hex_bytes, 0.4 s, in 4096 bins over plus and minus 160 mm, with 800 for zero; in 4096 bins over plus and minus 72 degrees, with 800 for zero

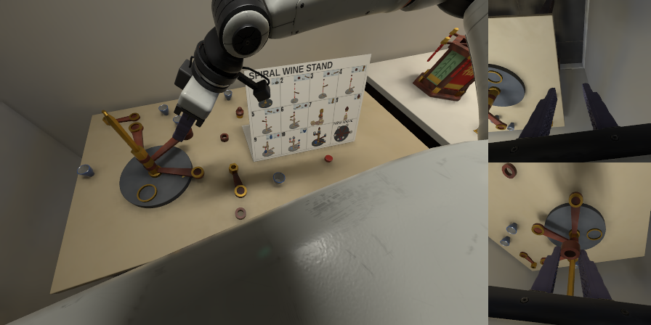R -144 300 285, -54 84 11, -20 -1 -98, 32. L -539 287 7, -17 90 40, -92 0 -39, 47. Base. Head -23 57. Camera 545, 0 84 54, 100 0 0

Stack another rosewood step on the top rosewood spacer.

7FC800803800800800FF280A80A7F6800800800A2C80080074F800800
